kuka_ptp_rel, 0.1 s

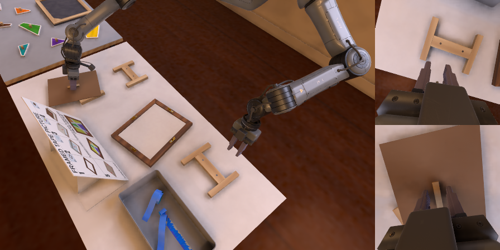R joints 35 37 -24 35 -41 -37 74, 565 -563 38, 25 -18 -95, -58 -82 0, 38. L joints 24 58 -42 103 -58 -37 97, 477 329 147, 36 -6 -93, -15 -99 0, 30. Torso joints 537. Base. Camera 1004 425 960, -51 -31 -80, -57 82 4

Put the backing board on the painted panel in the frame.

R: GRIP(0.1)
